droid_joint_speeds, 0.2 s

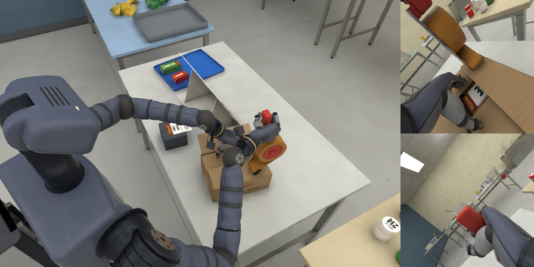R joints 28 13 -27 108 -30 -46 131, 671 -110 366, 81 58 3, 58 -81 11, 0, tips -6 22 121, 20 35 76, 5 31 75, -8 22 71, -18 26 84. L joints 67 19 -81 80 58 -52 17, 597 -29 113, 0 0 -100, -69 73 0, 96, tips 17 7 123, 21 -104 125, 4 -105 125, -13 -105 122, -28 -102 104. Torso joints 710. Base. Camera 28 -435 1024, 46 48 -75, 70 -72 -3

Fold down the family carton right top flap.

[0.01, 0.01, 0.00, 0.01, 0.01, -0.02, -0.01, 1.00, 0.000, 0.000, 0.000, 0.000, 0.000, 0.000, 0.000, 0.000, 0.000, 0.000, 0.000, 0.000, 0.000, 0.000, 0.000, 0.01, 0.00, 0.00, 0.01, 0.00, -0.01, 0.00, 0.01, 0.000, 0.000, 0.000, 0.000, 0.000, 0.000, 0.006, -0.001, -0.001, 0.000, 0.000, 0.000, 0.000, 0.000, 0.000, -0.005, 0.000, 0.000, 0.00]
